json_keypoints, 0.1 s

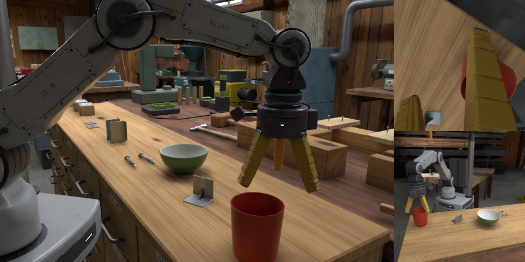R 551 153 126, 0 0 -100, 0 -100 0, 101. Camera 541 -433 366, -23 94 -24, 97 24 0
{"arm": {"points": [551.3, 153.2, 246.0, 551.4, 213.4, 126.0, 551.4, 92.8, 126.1]}}

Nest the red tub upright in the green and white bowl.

{"arm": {"points": [548.2, 149.5, 245.6, 548.3, 209.7, 125.5, 548.3, 89.1, 125.7]}}
